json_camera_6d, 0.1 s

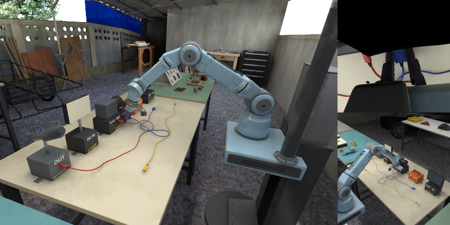R -238 27 1055, -36 81 47, 29 -38 88, 20. Base. Camera 508, 5 -92 -40
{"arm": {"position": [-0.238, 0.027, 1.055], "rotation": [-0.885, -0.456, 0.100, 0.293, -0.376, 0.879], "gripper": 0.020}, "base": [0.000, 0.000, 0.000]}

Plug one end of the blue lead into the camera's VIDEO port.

{"arm": {"position": [-0.247, 0.025, 1.058], "rotation": [-0.884, -0.457, 0.099, 0.293, -0.376, 0.879], "gripper": 0.000}, "base": [0.000, 0.000, 0.000]}
